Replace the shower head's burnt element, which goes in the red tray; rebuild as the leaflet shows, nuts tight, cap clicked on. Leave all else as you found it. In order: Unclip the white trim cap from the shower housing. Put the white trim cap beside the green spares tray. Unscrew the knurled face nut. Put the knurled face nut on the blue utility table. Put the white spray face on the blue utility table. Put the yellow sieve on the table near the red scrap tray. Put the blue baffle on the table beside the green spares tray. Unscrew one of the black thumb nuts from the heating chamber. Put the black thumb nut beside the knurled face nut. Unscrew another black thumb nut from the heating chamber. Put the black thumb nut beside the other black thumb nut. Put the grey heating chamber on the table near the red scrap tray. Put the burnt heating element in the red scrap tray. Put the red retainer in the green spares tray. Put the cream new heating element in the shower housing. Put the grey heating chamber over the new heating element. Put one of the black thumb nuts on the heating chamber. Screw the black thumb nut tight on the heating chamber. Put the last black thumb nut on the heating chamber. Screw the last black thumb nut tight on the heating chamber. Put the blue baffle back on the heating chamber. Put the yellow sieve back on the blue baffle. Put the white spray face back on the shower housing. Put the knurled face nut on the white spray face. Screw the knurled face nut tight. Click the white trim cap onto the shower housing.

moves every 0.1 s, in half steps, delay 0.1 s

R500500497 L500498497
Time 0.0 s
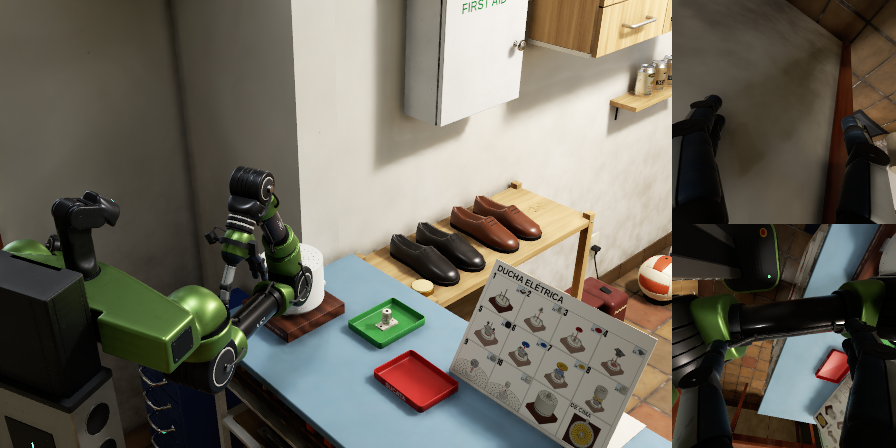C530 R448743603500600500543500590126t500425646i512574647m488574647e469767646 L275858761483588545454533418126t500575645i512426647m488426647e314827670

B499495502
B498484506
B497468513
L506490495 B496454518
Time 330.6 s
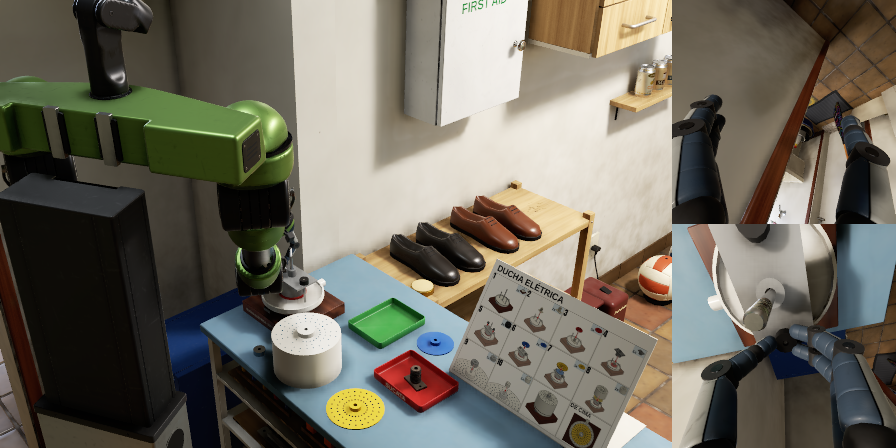C530 R460785699499600499411499454014t500484644i512514646m488515646e458731605 L289758729479588543463533413126t500575645i512426647m488426647e338727643

R501496494500646496500
R501496494498608497500
R502494496498564497500
hold
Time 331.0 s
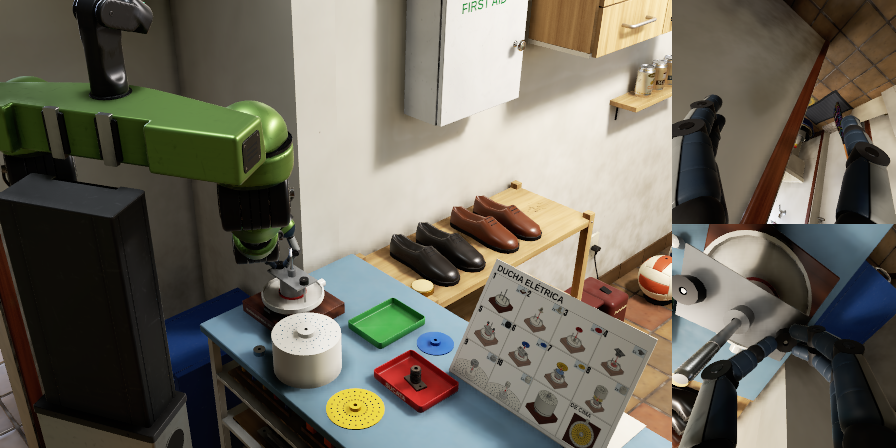C530 R460785699500600500404499528014t500484644i512514646m488515646e456718618 L289758729479588543463533413126t500575645i512426647m488426647e338727643

hold
hold
hold
R501496497500488500500t500510496i500492497m500493497
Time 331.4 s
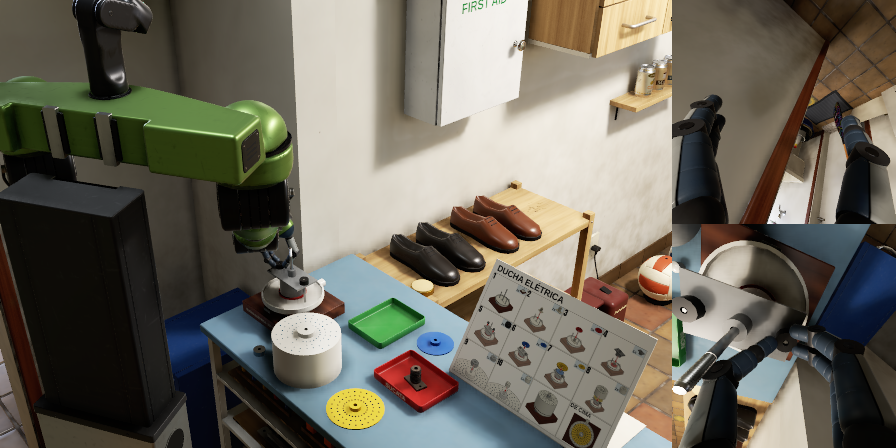C530 R460785699501600500408501539014t500484644i512514646m488515646e456715621 L289758729479588543463533413126t500575645i512426647m488426647e338727643

R502496499500472500500t500503499i500497499m500498499
R502496499501432502500t500499500i500501500m500501500
R502496499501396502500t500498500i500502500m500502500
R502498499501368502500t500497500i500503500m500504500
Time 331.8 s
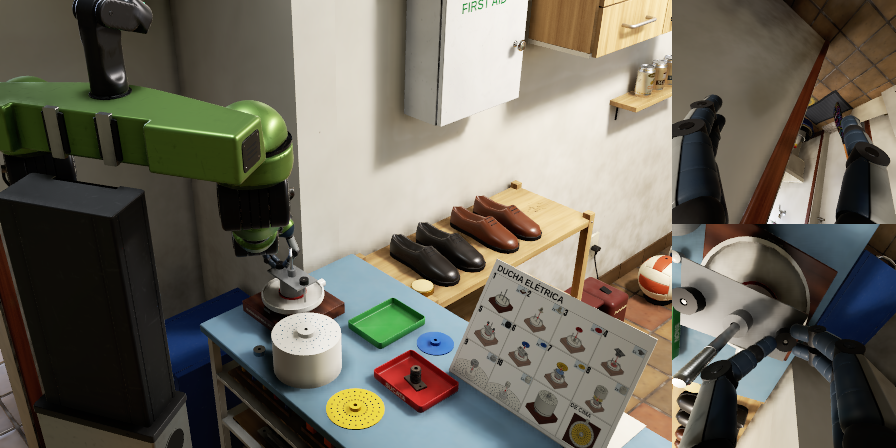C530 R460785699500600500404500527016t500483644i512515646m488515646e456718619 L289758729479588543463533413126t500575645i512426647m488426647e338727643

R501498497500354500500t500497500i500503500m500504500
R502498496502350499500
R502498496502348499500i500502500m500502500
R502498496503348498500t500499500i500503500m500502500
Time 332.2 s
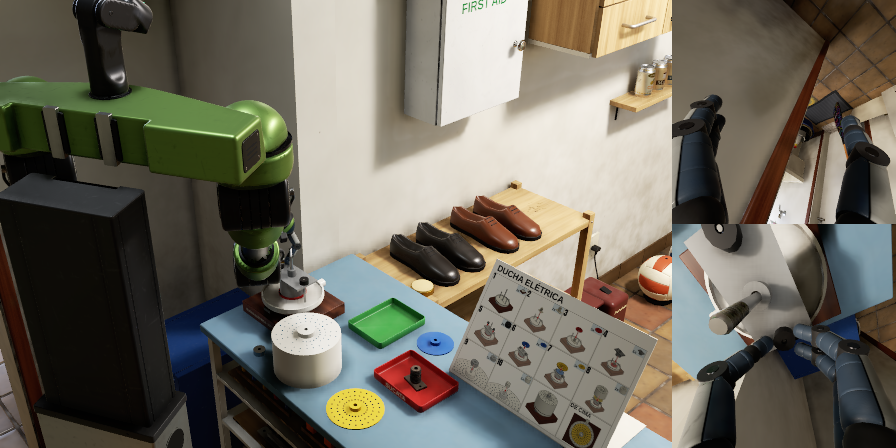C530 R460785700499600499410498456023t500479645i512519646m488519646e457730606 L289758729479588543463533413126t500575645i512426647m488426647e338727643

R502498499504354500500t500502501i500496500m500498501
R502498499504384500500t500503501m500497501
R503498501504424500500
R502498499503478501500i500500501m500499500
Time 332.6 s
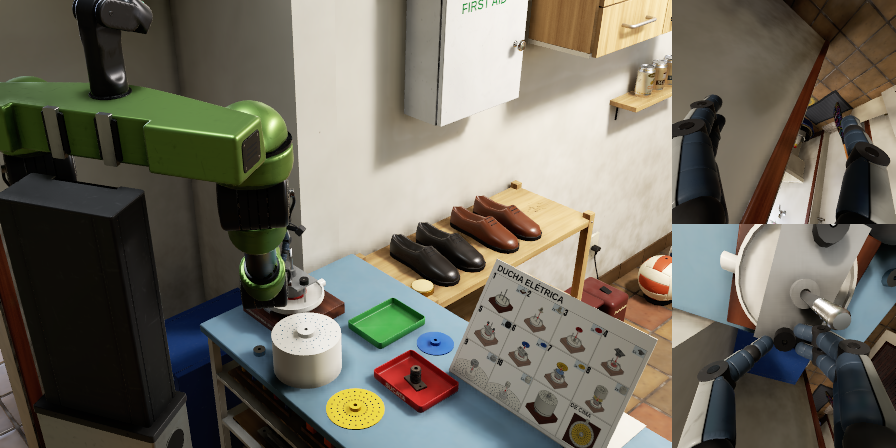C530 R460785699500600499467499405022t500480645i512518646m488519646e462737597 L289758729479588543463533413126t500575645i512426647m488426647e338727643

R503498498501526502500t500505498i500497499m500497499
R502500496500576500500t500510496i500492497m500492497
R502500496500614500500t500515494i500488496m500488496
R502498496500638500500t500514494i500489496m500489496
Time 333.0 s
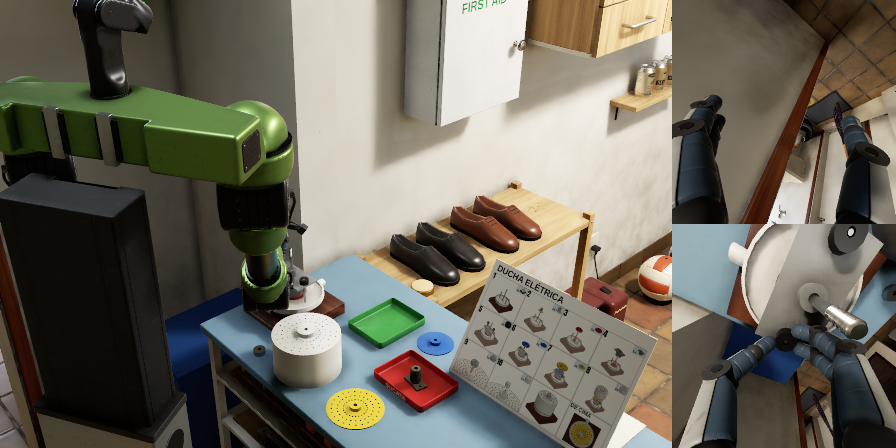C530 R460785700500600499467499406016t500483645i512516646m488517646e462737597 L289758729479588543463533413126t500575645i512426647m488426647e338727643

R502498496502648499500t500514494
R502496496501652497500
R501496494500652496500
R500496496500654496500
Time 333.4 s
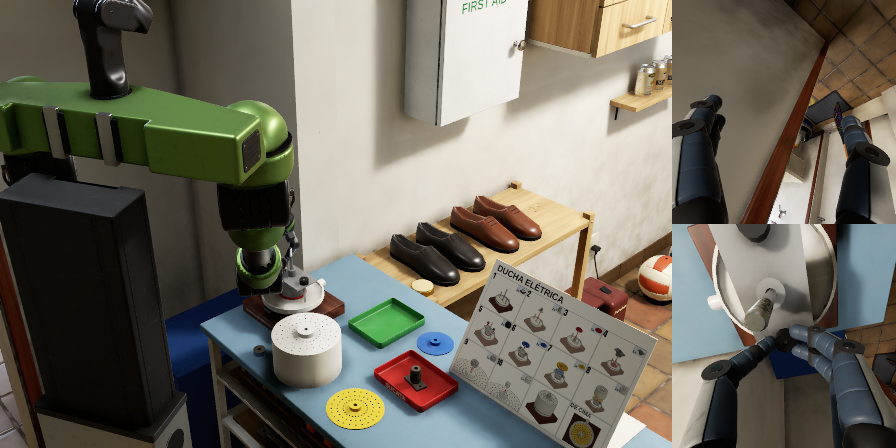C530 R460785699498600499411498454014t500484644i512514646m488515646e458731605 L289758729479588543463533413126t500575645i512426647m488426647e338727643

R501496494500644496500t500510496i500492497m500493497
Rt500504499i500497499m500498499
R502496496499536498500t500499500i500501500m500501500
R502496499499462498500t500498500i500502500m500502500
